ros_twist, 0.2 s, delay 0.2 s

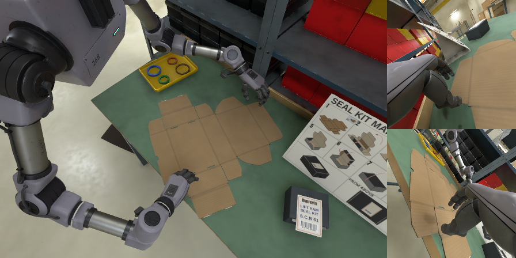R 331 -220 52, 28 35 -90, -4 94 35, 49, tips 16 15 124, 23 79 126, 5 79 125, -14 80 122, -35 80 109. L 526 229 53, 26 -21 -94, -85 42 -32, 55, tips 15 -12 124, 24 -82 125, 5 -82 125, -14 -82 122, -36 -83 110. Base. Camera 475 -432 841, -19 49 -85, 96 26 -6

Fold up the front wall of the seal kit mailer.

right_twist: {linear: {x: -0.097, y: 0.053, z: 0.019}, angular: {x: 0.44, y: 0.00, z: -0.49}}
right_gripper: {position: 0.050}
right_thumb: {thumb_x: 0.000, thumb_y: 0.000, thumb_z: 0.000}
right_index: {index_x: 0.000, index_y: 0.000, index_z: 0.000}
right_middle: {middle_x: 0.000, middle_y: 0.000, middle_z: 0.000}
right_ring: {ring_x: 0.000, ring_y: 0.000, ring_z: 0.000}
right_little: {little_x: 0.000, little_y: 0.000, little_z: 0.000}
left_twist: {linear: {x: -0.146, y: -0.135, z: -0.007}, angular: {x: 0.14, y: 0.24, z: -0.64}}
left_gripper: {position: 0.060}
left_thumb: {thumb_x: 0.000, thumb_y: 0.000, thumb_z: 0.000}
left_index: {index_x: 0.000, index_y: 0.000, index_z: 0.000}
left_middle: {middle_x: 0.000, middle_y: 0.000, middle_z: 0.000}
left_ring: {ring_x: 0.000, ring_y: 0.000, ring_z: 0.000}
left_little: {little_x: 0.000, little_y: 0.000, little_z: 0.000}
cmd_vel: {linear: {x: 0.000, y: 0.000}, angular: {z: 0.00}}
